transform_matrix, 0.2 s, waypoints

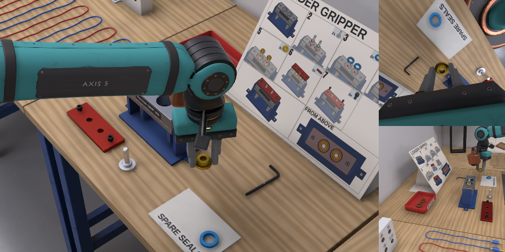R 492 -146 111, 0 1 -100, -87 50 0, 33. Camera -18 -731 956, 45 56 -70, 77 -63 0
matrix: -0.502 -0.865 0.005 0.492 -0.865 0.502 0.008 -0.146 -0.009 0.000 -1.000 0.111; gripper: 0.033

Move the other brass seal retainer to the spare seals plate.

matrix: -0.502 -0.865 0.001 0.458 -0.865 0.502 -0.001 -0.197 0.001 -0.001 -1.000 0.084; gripper: 0.023
